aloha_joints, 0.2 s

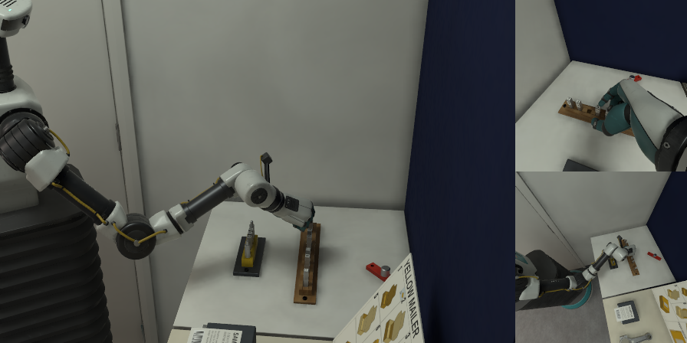R joints 35 18 82 21 -68 43, 652 -329 116, 30 46 -83, 83 -56 -1, 15, tips 15 25 124, 15 69 126, 6 43 73, -10 40 65, -21 39 60. Torso joints 375. Base. Camera -86 -1623 1081, 38 79 -48, 90 -44 -1
[0.605, 0.315, 1.434, 0.360, -1.190, 0.751, 0.16, 0.015, 0.025, 0.124, 0.015, 0.069, 0.126, 0.006, 0.043, 0.073, -0.010, 0.040, 0.065, -0.021, 0.039, 0.060, 0.375, 0.000, 0.000, 0.000]

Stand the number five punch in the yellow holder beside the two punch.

[0.679, 0.303, 1.247, 0.393, -1.060, 0.705, 0.16, 0.015, 0.025, 0.124, 0.015, 0.068, 0.126, 0.006, 0.043, 0.073, -0.010, 0.040, 0.065, -0.021, 0.039, 0.060, 0.375, 0.000, 0.000, 0.000]
